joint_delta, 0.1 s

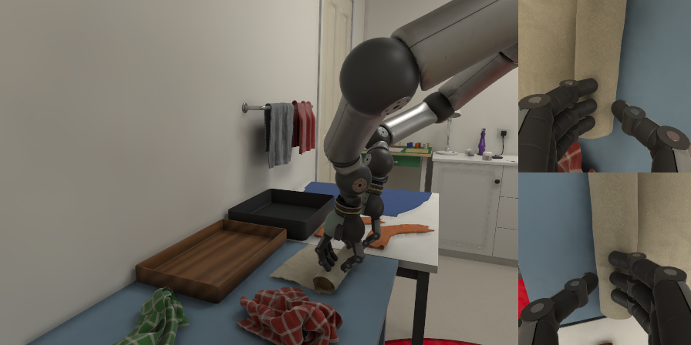R joints 45 36 -80 96 -54 -36 132, 461 -102 62, 18 19 -97, 98 -5 17, 11, tips 0 -16 145, 23 13 146, 0 13 147, -23 13 146. L joints 62 26 -103 91 -48 -27 140, 474 46 63, 15 -20 -97, -98 6 -17, 14, tips 0 16 144, 23 -16 147, 0 -16 146, -23 -17 147. Torso joints 900. Camera 283 869 448, 43 -88 -19, -90 -44 0

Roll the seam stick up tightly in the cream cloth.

R504499486494513505497492t500502500i500499500m500499500r500499500 L496499498493507502493497t500499500i500501500m500500501r500501500 T501
